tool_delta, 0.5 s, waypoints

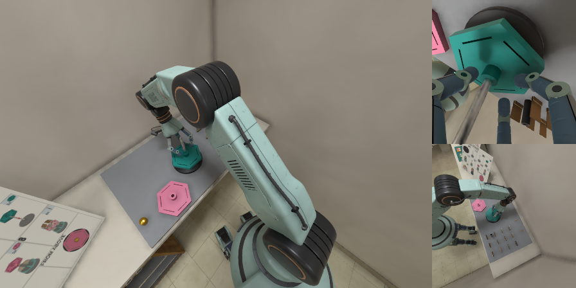R -145 550 391, 39 88 -25, 48 4 88, 48, tips 0 -46 147, 21 12 147, -22 13 146. Base. Camera 1498, 0 81 59, 100 0 0

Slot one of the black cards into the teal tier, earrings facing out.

R488566484497512472487t500514499i497499498m503498499 B500500500
